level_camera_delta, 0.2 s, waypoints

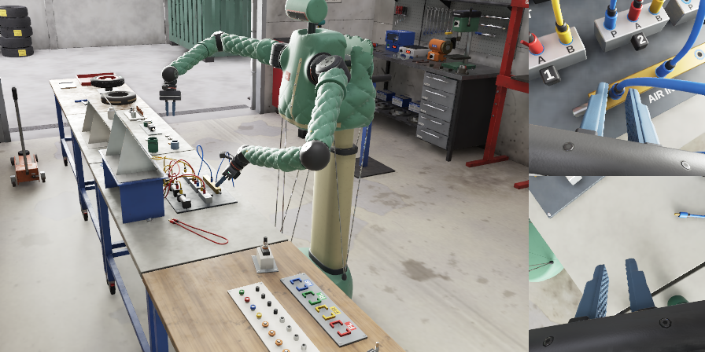R -481 770 2701, 2 94 -33, -100 0 -8, 21. L -197 993 2300, -64 76 12, 18 0 98, 21. Base. Camera 1866, 1 38 92, 100 -2 0

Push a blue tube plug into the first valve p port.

R499501500 L501498499500500500501 B500500500
